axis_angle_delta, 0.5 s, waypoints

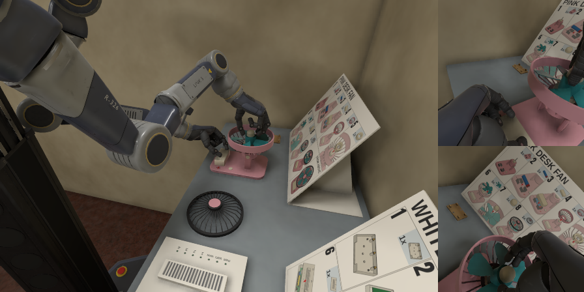R 492 126 141, 0 0 -100, 98 -18 0, 34, tips 15 22 124, 24 71 125, 6 71 125, -10 40 66, -21 39 60. L 409 183 46, 52 -49 -70, -70 -71 -2, 20, tips 20 -22 124, 17 -71 125, 6 -44 73, -9 -40 64, -21 -40 58. Base. Camera 263 -472 490, 17 83 -54, 97 -22 -3

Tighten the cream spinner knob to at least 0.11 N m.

right position: 0.1 -0.1 0.1; rotation: -0.01 0.00 1.00 28.4; gripper: 0.4; thumb: 0.1 1.8 -0.3; index: -0.1 -1.0 -0.2; middle: 0.0 -1.1 -0.2; ring: 0.0 0.0 0.0; little: 0.0 0.0 -0.2
left position: -0.3 -0.3 -1.1; rotation: -0.09 0.97 -0.21 1.6; gripper: 2.4; thumb: -0.4 0.2 0.0; index: -0.2 -0.3 0.0; middle: 0.0 0.0 -0.1; ring: 0.0 0.0 0.0; little: 0.0 0.0 0.0
base: 0.0 0.0 0.0
